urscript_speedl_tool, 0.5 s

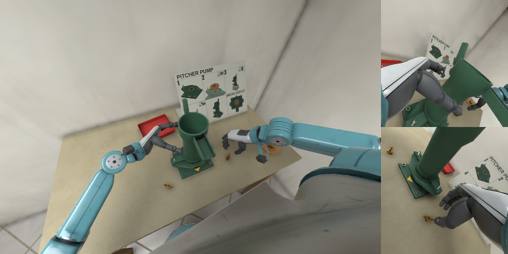R 180 521 311, 1 100 0, -75 0 66, 30, tips 15 24 124, 24 69 126, 6 70 125. L -43 416 299, 98 20 5, 5 0 -100, 96, tips 15 12 123, 24 -106 124, 6 -106 125. Base. Head -28 50. Camera 612, 0 77 64, 100 0 0

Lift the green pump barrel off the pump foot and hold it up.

speedl(in_tool([0.000, 0.000, 0.000, 0.00, 0.00, 0.00]), a=5) # right
rq_move(174) # right
set_thumb([0.000, 0.000, 0.000]) # right
set_index([0.000, 0.000, 0.000]) # right
set_middle([0.000, 0.000, 0.000]) # right
speedl(in_tool([0.005, -0.005, 0.115, 0.01, 0.03, -0.01]), a=5) # left
rq_move(37) # left
set_thumb([0.000, -0.031, 0.002]) # left
set_index([0.000, 0.022, 0.002]) # left
set_middle([0.000, 0.022, 0.000]) # left
set_base([0.000, 0.000, 0.000])
set_head([0.00, 0.00])
